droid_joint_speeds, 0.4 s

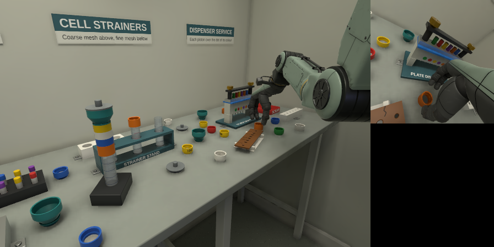R joints 65 13 90 11 -68 -19, 376 -503 48, 0 0 -100, 68 -74 0, 54, tips 19 20 148, 31 93 150, 8 93 149, -14 48 79. Torso joints 712. Base. Camera 186 356 320, 52 -79 -33, -84 -54 -3

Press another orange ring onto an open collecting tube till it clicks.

[0.00, -0.02, -0.14, 0.02, 0.16, -0.04, 0.75, 0.000, 0.031, 0.000, 0.000, -0.038, 0.000, 0.000, -0.034, 0.000, 0.000, 0.000, 0.000, 0.000, 0.000, 0.000, 0.000]
